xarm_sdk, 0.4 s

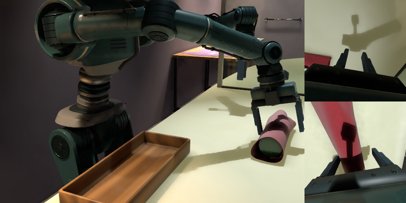R 632 -35 47, 25 0 -97, 97 0 25, 96. L 458 233 132, 0 0 -100, -2 100 0, 39. Base. Camera 720 -952 363, -45 85 -27, 88 47 0
right.set_servo_cartesian([631.5, -35.3, 47.1, 165.2, 0.1, 90.2])
right.set_gripper_position(739)
left.set_servo_cartesian([458.3, 233.1, 131.7, -179.7, 0.3, -178.6])
left.set_gripper_position(305)
base.move(0.0, 0.0, 0.0)

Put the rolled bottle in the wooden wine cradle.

right.set_servo_cartesian([623.3, -35.9, 31.7, 164.4, 0.1, 90.5])
right.set_gripper_position(601)
left.set_servo_cartesian([458.2, 232.9, 131.7, -179.7, 0.3, -178.6])
base.move(0.0, -0.1, 0.0)
